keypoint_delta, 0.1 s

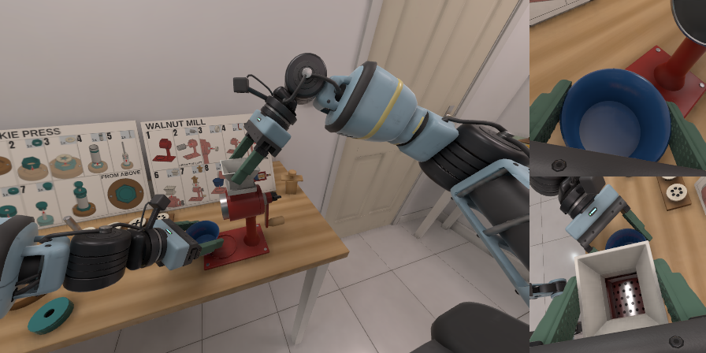R -60 189 315, -63 75 -22, -29 5 96, 65. L -150 370 294, 49 57 66, 80 1 -60, 84. Base. Camera 434, 0 55 83, 100 0 0

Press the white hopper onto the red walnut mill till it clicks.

R497500495501506515507501496 L499499500497501502505501496 B500500500
